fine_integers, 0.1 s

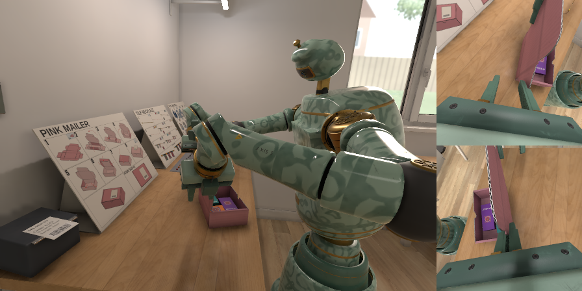R 512 117 113, -23 53 -81, 92 39 0, 3. L 477 304 120, 21 -54 -82, -93 -38 1, 41. Base. Camera 390 821 377, 9 -97 -24, -99 -11 5
51176,11739,11301,-14265,-21571,-4556,329,47727,30429,12040,22465,-15038,7083,4050,0,0,0

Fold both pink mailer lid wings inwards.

51163,11725,11287,-14284,-21577,-4584,0,45556,28196,11883,22520,-15016,7138,4050,-3,5,1
